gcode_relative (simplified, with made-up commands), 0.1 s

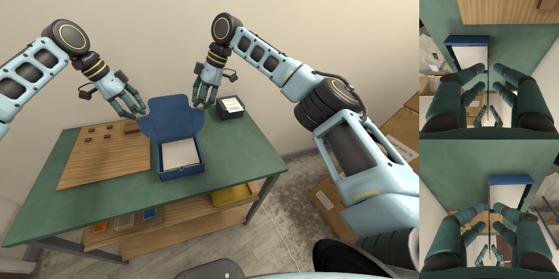R 590 -107 218, 0 38 -93, -100 1 0, 12, tips 19 -14 131, 19 14 131, -19 14 131, -19 -14 131. L 593 103 217, 0 -38 -93, 100 -1 0, 13, tips 19 14 132, 19 -14 131, -19 -14 131, -19 14 131. Base. Head -15 47. Camera 132 -20 522, 66 -18 -73, -26 -97 0

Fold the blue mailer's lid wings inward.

T1 G91 G1 X0.3 Y2.6 Z-6.7 A0.0 B0.0 C0.0 S12.6
T2 G91 G1 X-1.0 Y-2.2 Z-5.6 A0.0 B0.0 C0.5 S12.7
